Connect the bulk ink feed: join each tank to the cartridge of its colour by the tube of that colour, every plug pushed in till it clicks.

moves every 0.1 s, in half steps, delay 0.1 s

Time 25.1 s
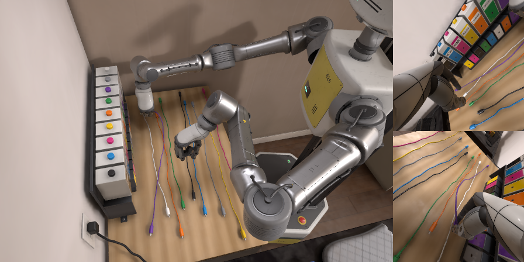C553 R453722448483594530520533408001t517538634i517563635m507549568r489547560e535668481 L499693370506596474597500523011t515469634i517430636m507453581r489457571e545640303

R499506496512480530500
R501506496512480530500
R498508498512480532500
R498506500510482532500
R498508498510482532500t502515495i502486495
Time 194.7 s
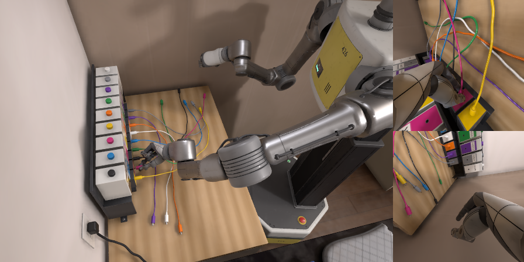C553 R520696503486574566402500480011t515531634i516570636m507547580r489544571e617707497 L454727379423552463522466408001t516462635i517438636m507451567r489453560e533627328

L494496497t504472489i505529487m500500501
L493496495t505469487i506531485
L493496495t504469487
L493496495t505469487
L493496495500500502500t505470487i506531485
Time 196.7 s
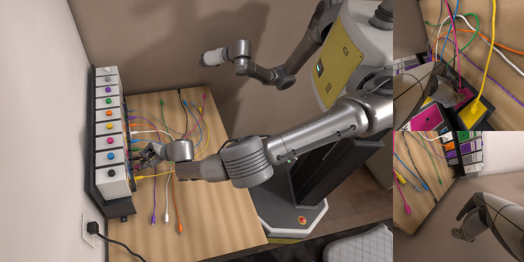C553 R520696503486574566402500480011t515531634i516570636m507547580r489544571e616707497 L452726379423552464520466408000t517460634i517437636m507451568r489453560e533628327

L508504501t500501500i501500500
Li501500500
Lt500499500i500500499
Lt500500499i499499500
L508498501t499504499i499496499m500500501
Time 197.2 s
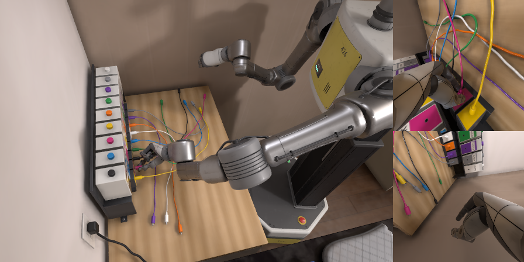C553 R519696502486574566402500480011t515531634i516570636m507547580r489544571e616707497 L453727379423551463522466408003t516463635i517435637m507451568r489453560e533628327

L514500504t499506500i499495499m500499504r500502505e497498506
L518500505t499504500i499496499m500501507
L518500505t500501500i500499499m500501504r500501506
L516498504i500501500m500502505r500501505
Li500502500m500502504r500501505
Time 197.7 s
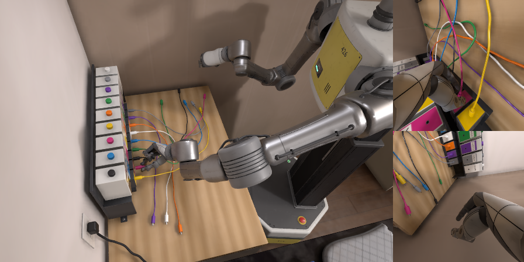C553 R520696503486574566402500480011t515531634i516570636m507547580r489544571e616707497 L456727380423551463522466408010t516467634i516431635m507452574r489455567e533627327

Li500501500m499500505
Lm499500502r500501502
Lm500499502
L502498500
Li500501500
Lt500496500i500504500
L502500500
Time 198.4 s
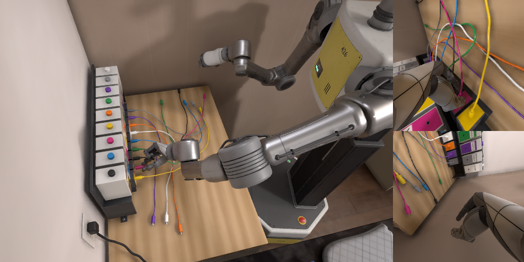C553 R520696503486574566402500480011t515531634i516570636m507547580r489544571e616707497 L457727380423551463522466408008t516467634i517432635m507453580r489457571e533627327

Li500505500
Lt501497500i501504500
Lt501497500i501505500
Lt501497500i501505500
Lt500497500i500505500
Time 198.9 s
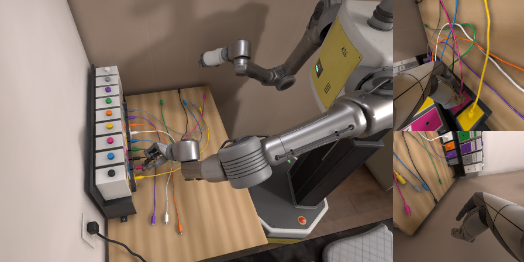C553 R520696503486574566402500480011t515531634i516570636m507547580r489544571e616707497 L457727380423551463522466408000t517461634i518439636m507453580r489457571e533627327

Lt501497500i500501500
Lt500499500i500503499
Lt500494498i501508497m500500499r500500499
Lt501490497i502513496m500500496r500500497
Lt501489496i502513495r500500497
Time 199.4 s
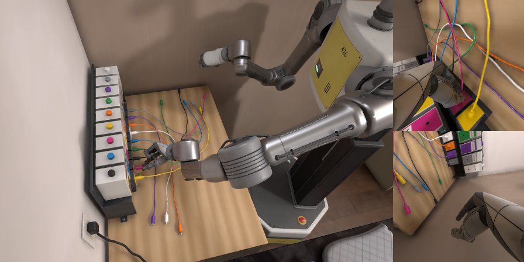C553 R520696503486574566402500480011t515531634i516570636m507547580r489544571e616707497 L457727380423551463522466408000t517460634i518441636m507453579r489457571e533627327

Lt501489497m500500497r500500497
Lt501489497m500500497r500500497
Lt501489497i502512496m500500497r500500497
Lt501489496m500500497r500500497
Lt501489496m500500497r500499497
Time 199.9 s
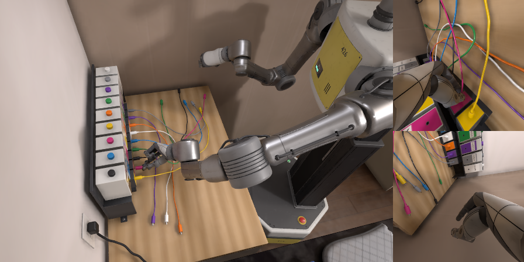C553 R520696503486574566402500480011t515531634i516570636m507547580r489544571e616707497 L457727380423551463522466408000t517460634i518442636m507453573r489457565e533627327

hold
L496496497t501488496m500500497r500499497
L494496497
L491494495
L489494494t501488496m500499498r500498499
L489494494
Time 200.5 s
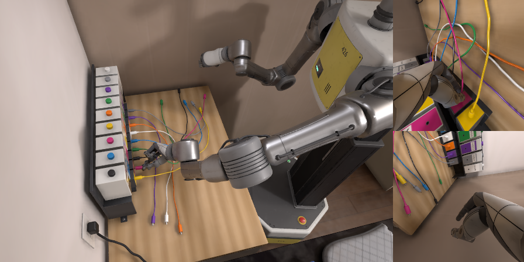C553 R520696503486574566402500480011t515531634i516570636m507547580r489544571e616707497 L457727380423551463521466408000t517460634i518443636m507453569r489455561e533627327

hold
hold
L486496496
L482496495
L481494493
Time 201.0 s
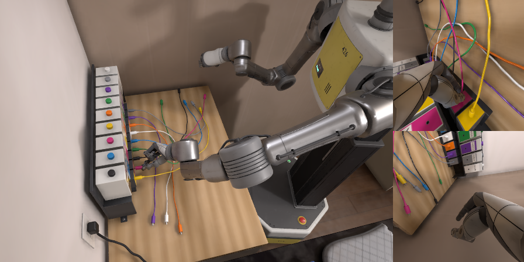C553 R520696503486574566402500480011t515531634i516570636m507547580r489544571e616707497 L456727380423552463521466408000t517460634i518443636m507451568r489453560e533627327

L479494491
L477492489
L476492486
hold
hold
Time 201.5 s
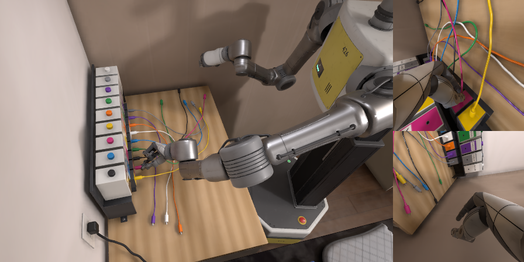C553 R520696503486574566402500480011t515531634i516570636m507547580r489544571e616707497 L455727380423552463521466408000t517460634i518442636m507451568r489453560e533627327

hold
L474496486
L470496486
hold
hold
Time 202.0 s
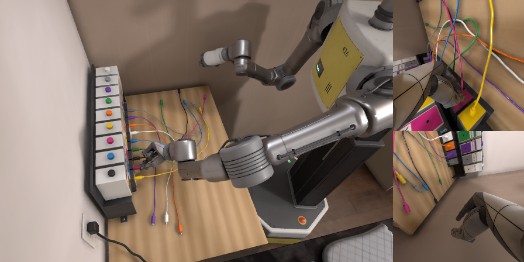C553 R520696503486574566402500480011t515531634i516570636m507547580r489544571e616707497 L455726380423552463521466408000t517460634i518442636m507451568r489453560e533628327

L487496492t501490497i502511496
L497498495t501489497i502512496m500500501
L506502501t501488497
L514504504t501488496e497500508
L516502504
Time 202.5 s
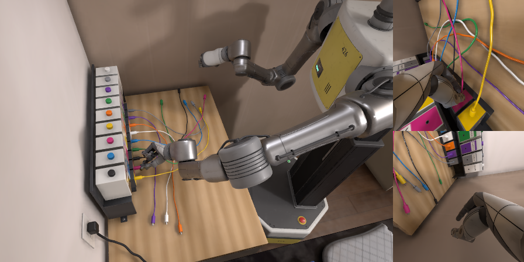C553 R519696503486574566402500480011t515531634i516570636m507547580r489544571e616707497 L455727380423551463522466408000t517460634i518442636m507452568r489453560e533628327

L512500504t501487496i501513495m500500499
hold
hold
R504498484498512500500e479498495 L508500501t501489497i502511496m500500501r500500501
R503498468498524500500e462496486 L506500503t500497498i501501498m500500502r500502504
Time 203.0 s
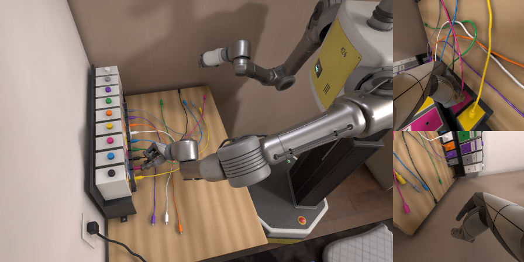C553 R519696502486574566402500480011t515531634i516570636m507547580r489544571e616707497 L455727380422551463522466408000t517460635i518443636m507451568r489453560e533627328

R502498458500530500500e454496467 Lt499506499i499491499m500501507r500503507
R502498460500530500500e458498452 L508498503t499508500i499487500m500501510r500501506
R504500460500530500500 L517492507t499508500i498488501r500501506
R503500462500528500500 L527484510t499504500m499500505r500501505
R504498474500518498500 L544476516r500501503e504492484
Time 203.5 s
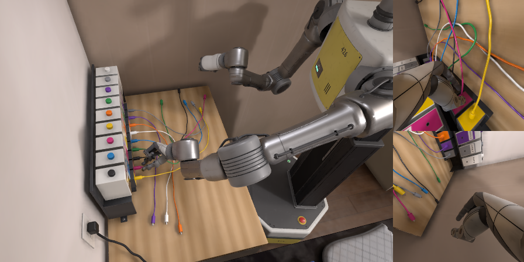C553 R521696493502575567400500503011t515531634i516570636m507547580r489544571e608707489 L457727381423551463522466408010t516468634i517431635m507453578r489456568e533627328

L554466518502496500500
R502498500 L560448503506486501500
L557428482510476501500
L550418459512468502500i500501500
L540418443514464502500e521442451
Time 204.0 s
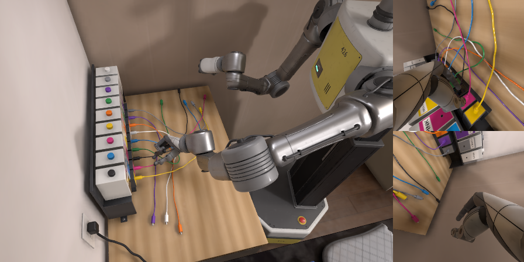C553 R521696490508574566401501511011t515531634i516570636m507547580r489544571e605706484 L470716382426553458530470409012t515469634i516429636m506453580r489457571e535619321

L529418436514462502500
L523420435514462502500
L519424436514462502500
L517426436516462502500e533458456
L517428436516462502500e534456458
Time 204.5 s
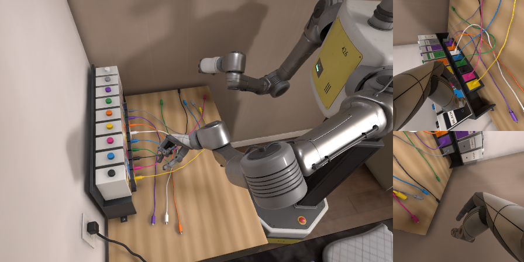C553 R521696490508574566401501511011t515531634i516570636m507547580r489544571e605706484 L478697365441558444557482420011t515469634i516430636m506453580r489457571e542606308

L518428434514462502500e536456461
L518428432514462502500e538454463
L518432430514462502500
L519434424514462502500
L522440418514464502500
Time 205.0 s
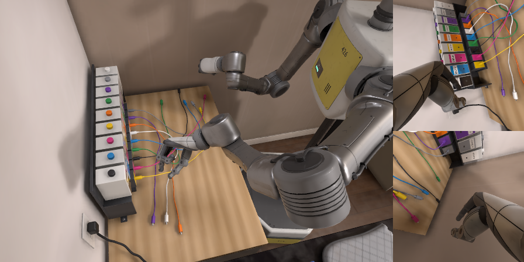C553 R521696490508574566401501511011t515531634i516570636m507547580r489544571e605706484 L483680348459566437580493441011t515469634i516430636m506453580r489457571e552595296

L525456411514464502500
L526476405512466502500e559482458
L524498415510472501500e550492465
L520510430508480501500e536502477
L512510459504488501500
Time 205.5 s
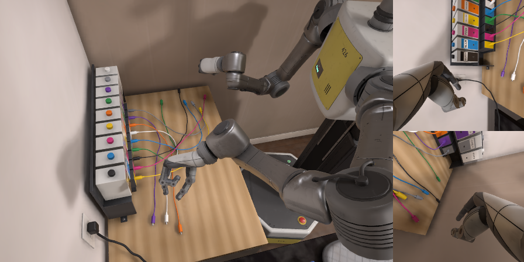C553 R521696490508574566401501511011t515531634i516570636m507547580r489544571e605706484 L490671325477573436594500466011t515469634i516430636m506453580r489457571e568589284

L506504487
hold
hold
hold
hold
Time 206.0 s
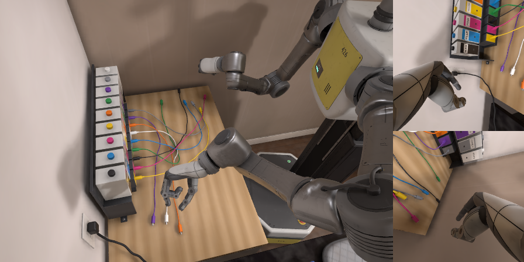C553 R521696490508574566401501511011t515531634i516570636m507547580r489544571e605706484 L491673320481575436596500471011t515469634i516430636m506453580r489457571e570589283

hold
R504500503 L501496504
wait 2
R502498502
hold
R502502502 L504500501
R502514502e498514502 L504512501e498516502
